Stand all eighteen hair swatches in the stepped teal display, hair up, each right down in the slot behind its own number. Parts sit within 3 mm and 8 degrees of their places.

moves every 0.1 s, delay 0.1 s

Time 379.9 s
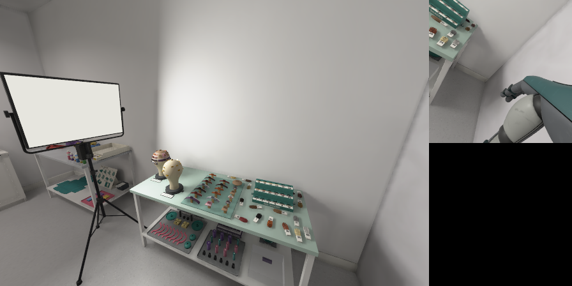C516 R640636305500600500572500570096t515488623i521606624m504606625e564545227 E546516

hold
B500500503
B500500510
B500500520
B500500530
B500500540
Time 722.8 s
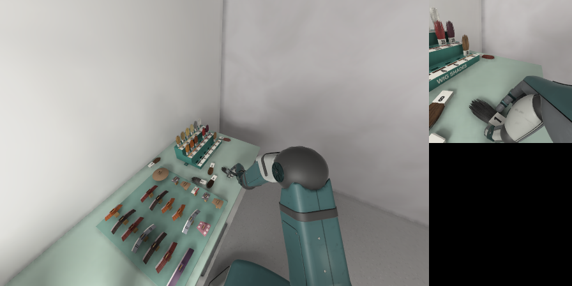C542 R527679381450582528549500587016t516525625i515568626m507543574e547561297 E528542

Rt499505500i500494500
Rt499505500i500493500
Rt499501499i500497499
Rm500500499
R500501500499499499500t500501499
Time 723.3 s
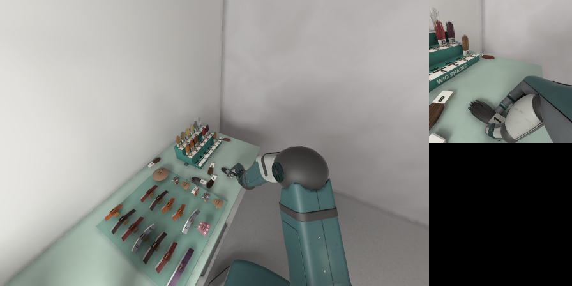C542 R527679381450582528549500587012t516527624i515564626m507543574e547561297 E528542

R499500500497496495500
R499499501496492491500
R498499502495488487500
R498499502494485485500
R498499502494484484500
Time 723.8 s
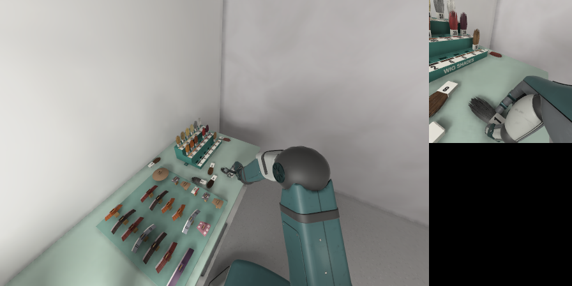C542 R526679381463592514534500594012t516526624i515564625m507543573e546560296 E528542

R498499502495482484500
R497499502497481484500
R497499501498481485500
R497499501500480485500
R497499501501480486500
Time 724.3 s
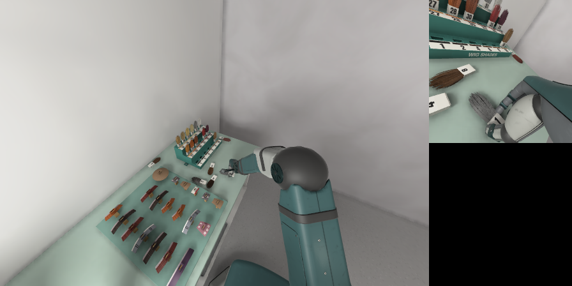C542 R526679381489599500498500600012t516526624i515564625m507543573e545560296 E528542

R497500500502480486500m500500499
R497500499502480486500
R497500499503480486500
R497500499505480486500
R497500498506480487500
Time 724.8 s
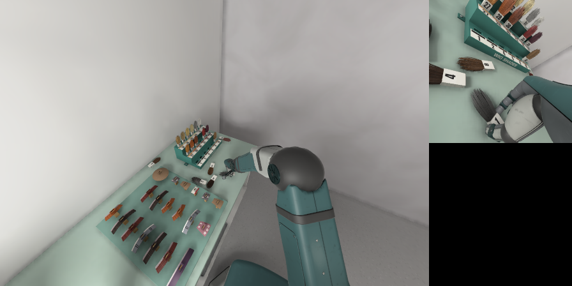C542 R526678382515599506461500592012t516526624i515564625m507544573e543560295 E528542

R497501497507481487500
R498501497509481487500
R499501497510481486500
R499501497511483487500
R499502497511485488500
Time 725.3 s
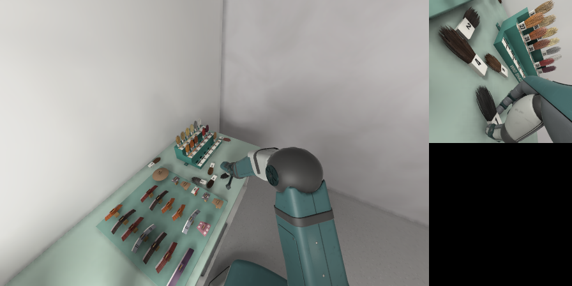C542 R525678381533589531432500573012t516527624i515564625m507544573e542559294 E528542

R499502497510487490500
R499501498509490492500i500499500
R499501499506494495500t500501500
R500501499t500499500i500501500
Rt500496500i500503500
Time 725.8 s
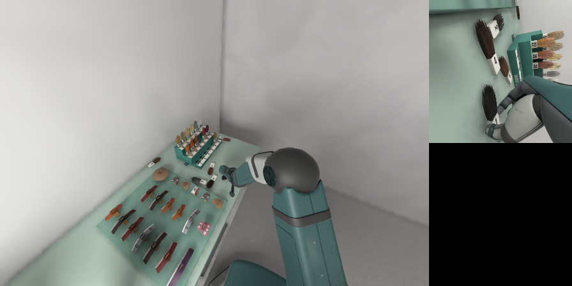C542 R525679381537580548421500562013t515526624i515564626m507544573e541560295 E528542

Rt500494500i500506500
Rt500494500i500508500m500500501
hold
Rt500499500
R500499500499501501500t500501500m500500501
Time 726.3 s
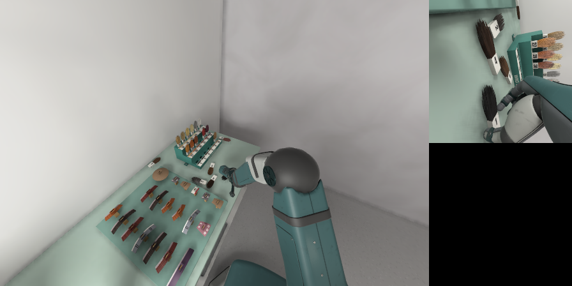C542 R525679381537580547421500562023t515520624i515573626m507543573e541560295 E528542

R500499501497504504500
R501499502494508507500
R501498502491511509500
R501498502490512510500
R501499502490512509500
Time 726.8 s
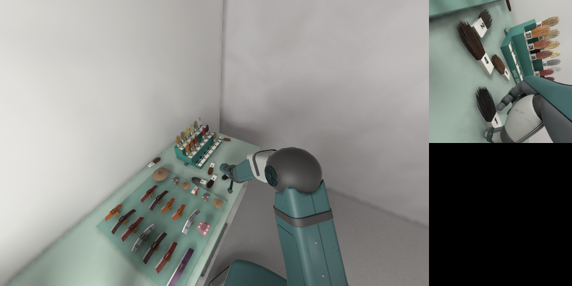C542 R525678381533589532432499573022t515521624i515573626m507543574e542559294 E528542

R501499502492510508500
R501499501496506504500
hold
R500500500
R500500500500500500500
hold
R500500499501498498500
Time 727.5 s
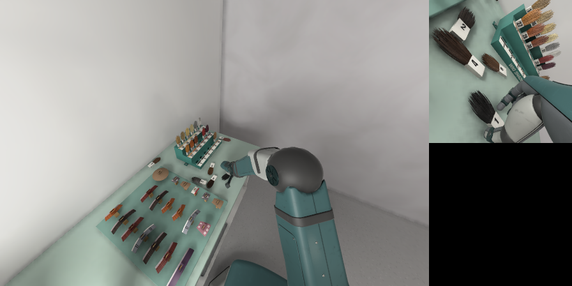C542 R525678381529593522439500579022t515521624i515573626m507543574e542559295 E528542

R500501499503495497500
R500502498504494496500
R500502498503495496500
R500501499502497497500
hold
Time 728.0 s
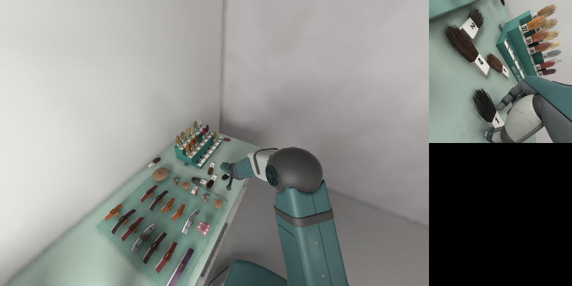C542 R526679381532590529433500574022t515521624i515573626m507543574e542559294 E528542

Ri500499500
R500501500500500500500t500504500i500494500
hold
Rt500504500i500494500
Rt500504500i500494500
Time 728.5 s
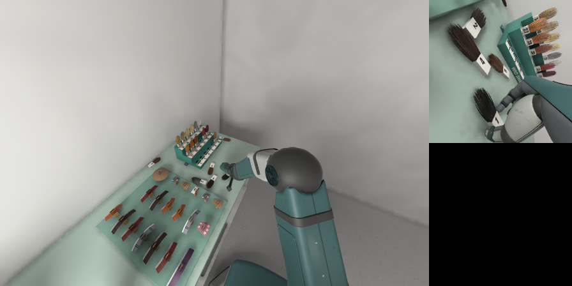C542 R526679381532590530433500574016t515524624i515568626m507543574e542559295 E528542

Rt500504500i500494500
Rt501504500i501493500
Rt500504500i501492499
Rt500501500i500496499
R501501499t500505499i501493498m500500499
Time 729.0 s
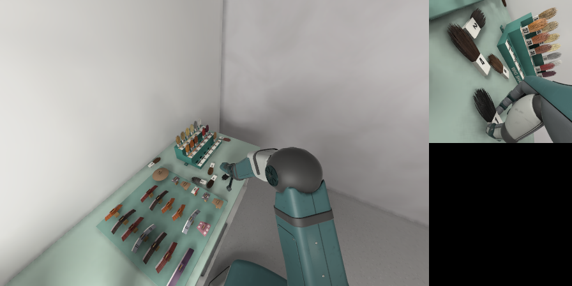C542 R525679381532590530433500574011t515528625i515563626m507543574e542559294 E528542

Rt501509498i502490497m500500497
R501500500t501511497i502488496
R500494500m500500497
R500486500i501490497m500500497
R500482500t501506499i501494499m500500497
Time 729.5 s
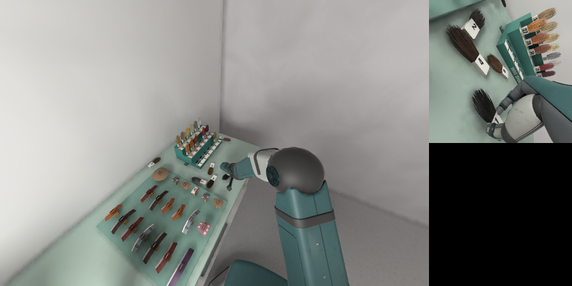C542 R526676381532590529433500574010t515528624i515562625m507544570e542558293 E528542

R500483500t501505499i501495499m500500497
R500490500t501506499m500500497
hold
hold
hold
hold
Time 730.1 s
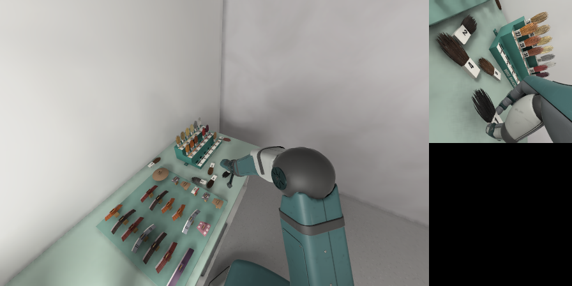C542 R526671381532590529433500574010t515528624i516563626m507544566e543555290 E528542

R501500500 B499500500
B492500500
B483500498
B479500497
R500499500 B486500498
hold
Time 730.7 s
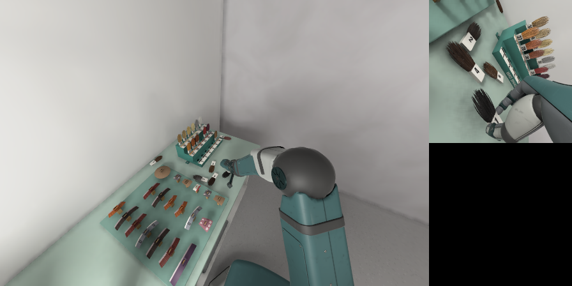C542 R526671381532590530433500574010t515528624i516563626m507544566e543555290 E528542

hold
hold
hold
hold
R490498505500504506500
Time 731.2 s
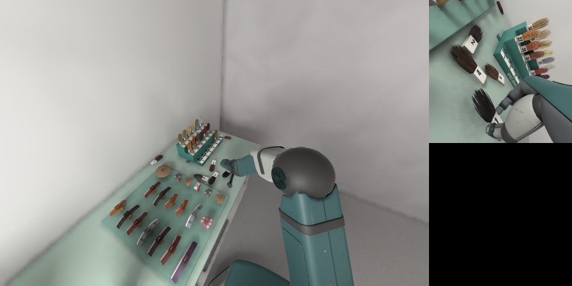C542 R526671381532590529433500574010t515528624i516563626m507544566e543555290 E528542

R480495509501509512500
R477495511501513517500
R477494511501515520500m500500501
R478495510501516522500t502508498i501493498m499500500
R479496510501516523500t502509498i501491498m500501499
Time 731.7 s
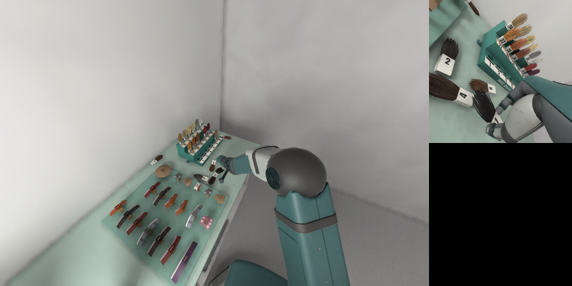C542 R515669386513596526452483586010t515528624i516563626m507544567e540558292 E528542

R481496509501516523500t501510497m500501498
R482496508501516524500t500511497i501489497m500501497
R482497508500515524500t501511497i502488496
R483498508500514524500
R483498508500514525500
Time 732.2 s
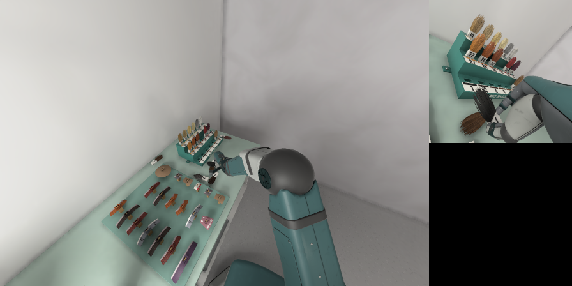C542 R504667391478594528490470595010t516528624i515562626m507545563e537561295 E528542

R483498508499514526500
R483498508499513526500
R483499509499512526500
R483500510498511526500
R482500512498510526500
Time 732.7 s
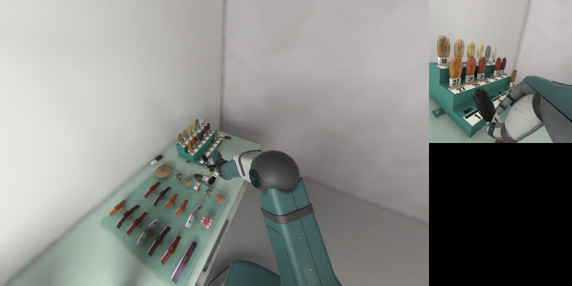C542 R493666396444575536528476593010t516528624i516562626m507545563e534567299 E528542

R481501514498509525500
R481502516498508524500
R482502517498507522500
R484501515498505518500
R490501509499503510500t500509498i501490498m500500499
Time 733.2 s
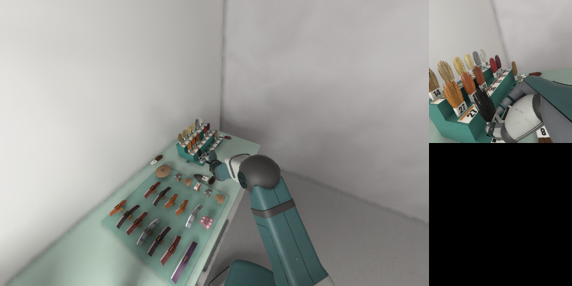C542 R482665405423547543548497588010t516528624i516562626m507545563e529577304 E528542

Rt500508498i501492498
R501499501t500505499i501494499m500500501
R501499500500500500500m500499502
R501500500i500494498m500499503
R501502500t500506499
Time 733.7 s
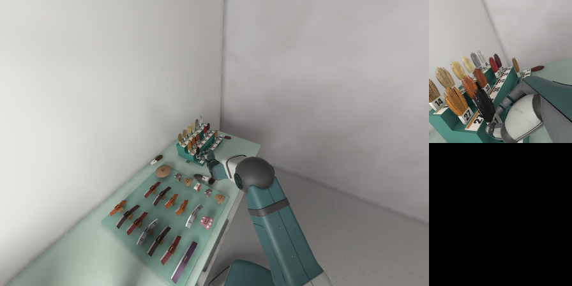C542 R480665406421543544549500587011t516528624i516563626m507544564e528578305 E528542

R501505500
R501507501
R501508500
R501507500
R500505500
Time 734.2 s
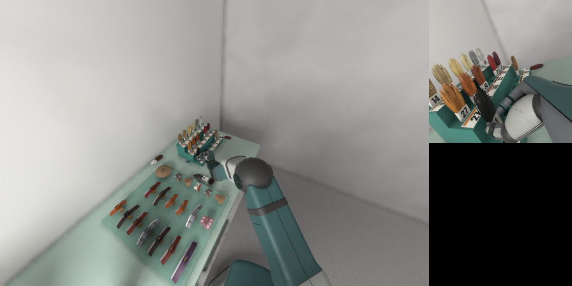C542 R480669406421543544549500587010t516528624i515563626m507544566e528580306 E528542

R500503500
hold
hold
hold
R500502500
R500505500
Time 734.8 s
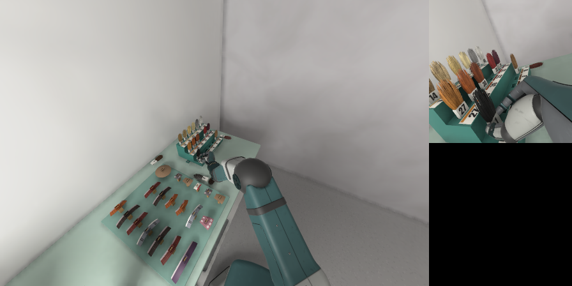C542 R480670407421543545549500587010t516528624i515563626m507544566e528581307 E528542

R500506500
R500505500t500505499i501496499m500500501
R500503500t500502500i500499500
Rt500499500i500501500m500500499
Rt500497500i500503500m500500499
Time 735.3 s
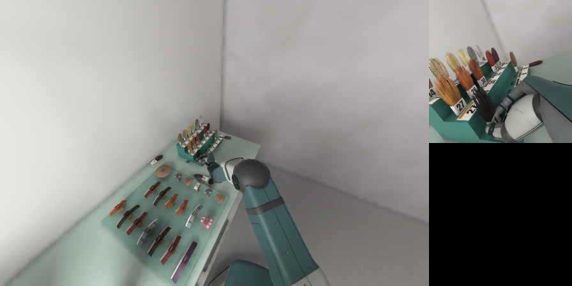C542 R480672407421543544549500587012t516527625i515564626m507544566e527583307 E528542

Rt500495500i500505500
Rt500494500i500507500m500500502
Rt500498500
Rt500501500i500502500m500500506
R501499500m500500506
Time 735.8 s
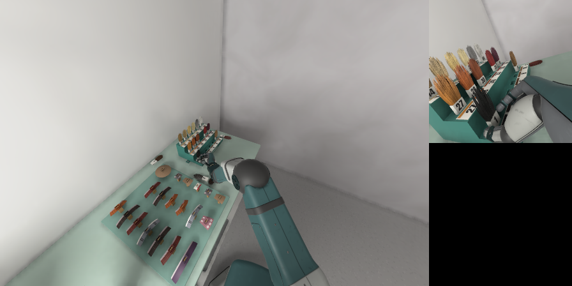C542 R480672407421543544549500587020t516522625i515571626m507544568e528583307 E528542

R506498497500501500500m500500506
R512496493t499500500m500500502
R515494491500502500500m500500502
R514496492
R508498495500501500500
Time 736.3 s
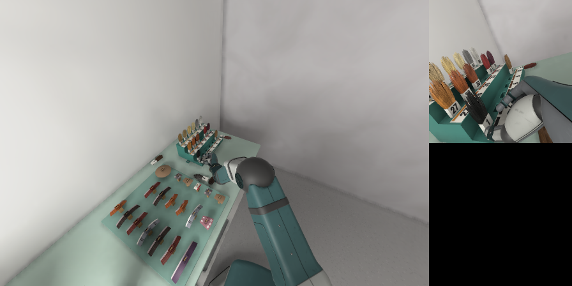C542 R486670403422543546551500586019t515523625i515571626m507543574e530579306 E528542

R503499498
hold
hold
R502500488498498493500t500496500i500503500
R503500477496495486500
R503498472494492482500
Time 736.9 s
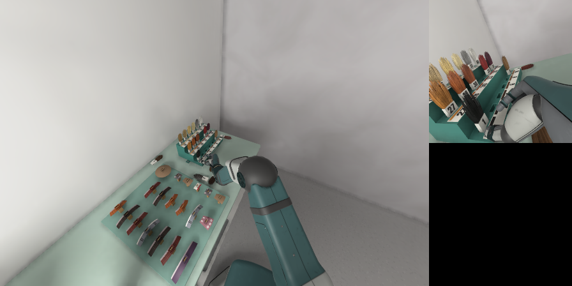C542 R488671399425549544549498587021t515522625i515572626m507544574e531574303 E528542

R502498472493490479500
R501499473492488477500
R501499473492486477500
R501499473492485478500
R501499473492485480500
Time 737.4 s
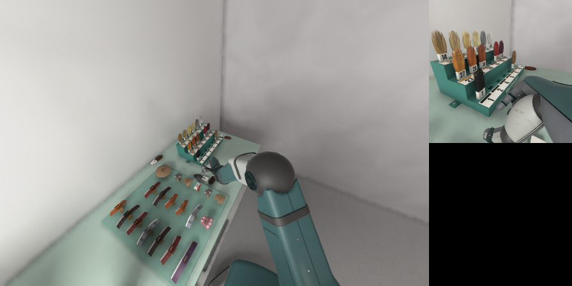C542 R490671384444580521528495596024t515520625i515574626m507544574e533562294 E528542

R501500474493487483500
R501501475494489487500
R500500484497493493500
hold
hold
